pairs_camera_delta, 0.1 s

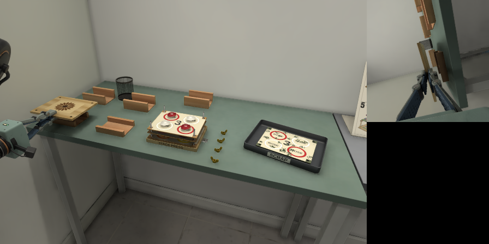R -459 -21 841, 30 -46 83, -2 87 49, 7. Base. Camera 478, 1 -86 -51

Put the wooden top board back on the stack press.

position x=+42 y=-8 z=-14 rotation rx=+0.4 ry=+0.2 rz=+0.0 grip=-7 | base forward=+0 left=+0 turn_left=+0.0
